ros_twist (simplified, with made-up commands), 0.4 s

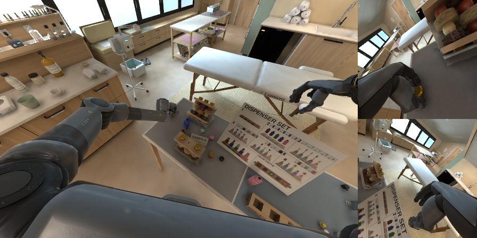R 522 -389 1243, 0 0 -100, 100 9 0, 40, tips 16 19 124, 26 75 124, 6 75 125, -13 40 67. L 688 160 878, 0 0 -100, -99 12 0, 39, tips 17 -19 123, 26 -75 124, 6 -75 124, -13 -40 67. Base. Camera 124 13 1574, 60 10 -79, 17 -99 0

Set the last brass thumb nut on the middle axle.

right_twist: {linear: {x: 0.000, y: 0.000, z: 0.000}, angular: {x: 0.00, y: 0.00, z: 0.00}}
right_gripper: {position: 0.040}
right_thumb: {thumb_x: 0.000, thumb_y: 0.000, thumb_z: 0.000}
right_index: {index_x: 0.000, index_y: 0.000, index_z: 0.000}
right_middle: {middle_x: 0.000, middle_y: 0.000, middle_z: 0.000}
right_ring: {ring_x: 0.000, ring_y: 0.000, ring_z: 0.000}
left_twist: {linear: {x: 0.000, y: 0.000, z: 0.000}, angular: {x: 0.00, y: 0.00, z: 0.00}}
left_gripper: {position: 0.022}
left_thumb: {thumb_x: 0.000, thumb_y: 0.010, thumb_z: 0.000}
left_index: {index_x: 0.001, index_y: 0.009, index_z: 0.000}
left_middle: {middle_x: 0.000, middle_y: 0.015, middle_z: 0.000}
left_ring: {ring_x: 0.000, ring_y: 0.000, ring_z: 0.000}
cmd_vel: {linear: {x: 0.000, y: 0.000}, angular: {z: 0.000}}
